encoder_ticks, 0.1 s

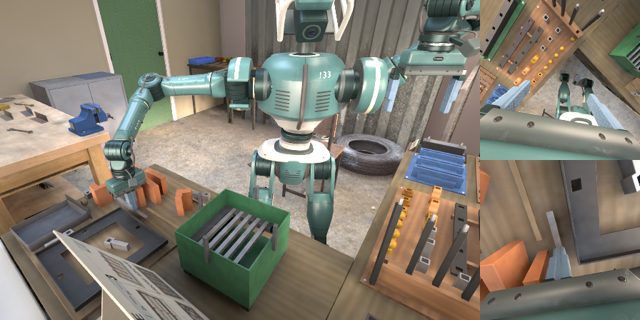R joints 77 89 -102 92 -91 65 123, 346 -545 34, 0 0 -100, 87 -49 0, 0. L joints -13 134 40 114 -43 89 -136, 339 242 395, 0 0 -100, 0 -100 0, 110. Torso joints 423. Base. Camera 972 -77 574, -87 -14 -48, -14 99 -2
2920,3059,893,3090,1012,2790,3442,0,1900,3576,2505,3342,1562,3059,506,110,423,0,0,2048

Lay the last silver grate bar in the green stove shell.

2915,3044,893,3096,1006,2789,3464,0,1898,3579,2506,3340,1563,3059,505,110,422,0,0,2048
